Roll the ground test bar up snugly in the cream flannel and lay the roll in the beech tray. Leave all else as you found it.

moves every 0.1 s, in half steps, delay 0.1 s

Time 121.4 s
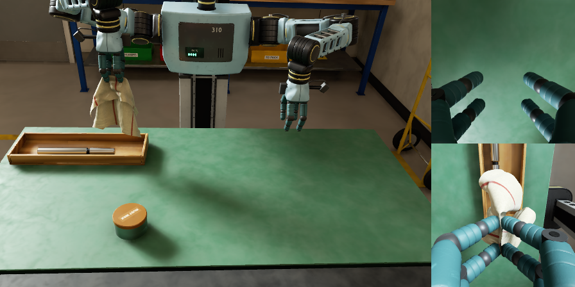C535 R434617485499600500493500600000t519490629i519505628m481505629r481490629e385583542 L561647487500600500505500400044t518530631i519470631m481470631r481531631e605596549

R616500473499502498500e580476446
R616500473e585480449
R616502473e590484451
R614506474e590490455
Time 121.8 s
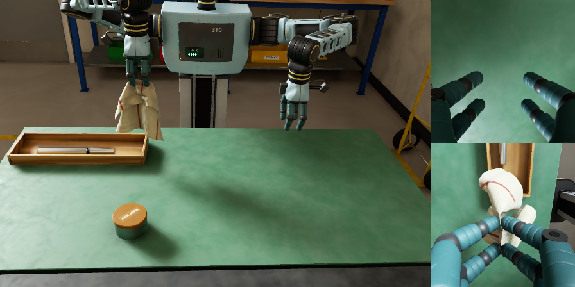C535 R453617480499600501494499600000t519490629i519505628m481505629r481490629e398579533 L561647487500600500505500400044t518530631i519470631m481470631r481531631e605596549

R609512476e589496458
R600518482e583502464
R590524483e576506469
R585528487
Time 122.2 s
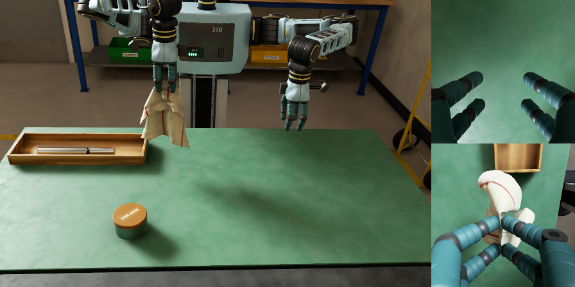C535 R471619476499600501494499600000t519490629i519505628m481505629r481490629e413577526 L561647487500600500505500400044t518530631i519470631m481470631r481531631e605596550

R581532489
R579534489
R577536490
R569532491
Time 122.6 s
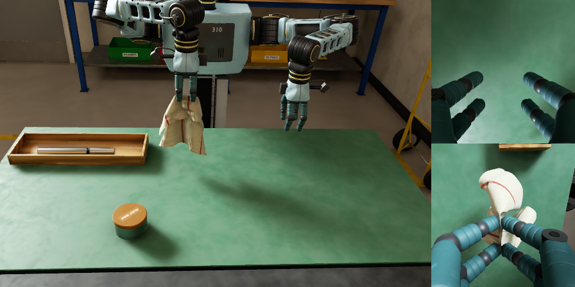C535 R485624474499600501494499600000t519490629i519505628m481505629r481490629e425579522 L561647487500600500505500400044t518530631i519470631m481470631r481531631e605596550

R558528495
R535518497e537508497
hold
R503502501
